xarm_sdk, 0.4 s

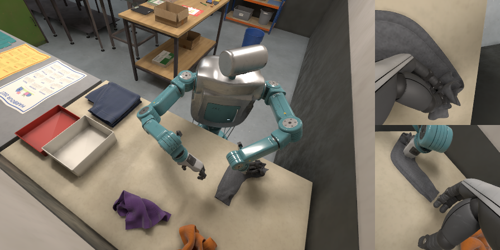R 601 -158 931, 0 0 -100, 32 95 0, 60, tips 15 9 125, 21 84 126, 4 84 125. L 495 196 842, -20 96 -18, -4 17 98, 0, tips 14 -39 124, 21 -55 125, 3 -52 124. Base. Camera 928 -207 1684, -62 0 -79, -9 99 7
right.set_servo_cartesian([600.7, -158.2, 931.5, 180.0, -0.3, 161.3])
right.set_gripper_position(528)
right.move_thumb(14.7, 9.2, 124.7)
right.move_index(21.5, 83.7, 125.8)
right.move_middle(3.7, 83.9, 125.3)
left.set_servo_cartesian([494.7, 195.8, 841.5, 100.1, 0.2, -168.1])
left.set_gripper_position(0)
left.move_thumb(14.3, -39.5, 123.8)
left.move_index(20.5, -54.6, 124.6)
left.move_middle(3.1, -52.5, 123.5)
base.move(0.0, 0.0, 0.0)

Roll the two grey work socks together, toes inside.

right.set_servo_cartesian([601.1, -158.0, 931.3, 180.0, -0.3, 161.3])
right.set_gripper_position(532)
right.move_thumb(14.7, 9.5, 124.7)
right.move_index(21.4, 83.2, 125.8)
right.move_middle(3.8, 83.4, 125.3)
left.set_servo_cartesian([494.1, 196.8, 841.9, 99.9, -0.1, -168.1])
left.move_thumb(19.7, -73.5, 106.9)
left.move_index(19.6, -34.5, 114.5)
left.move_middle(5.0, -45.0, 120.0)
base.move(0.0, -0.2, 0.0)
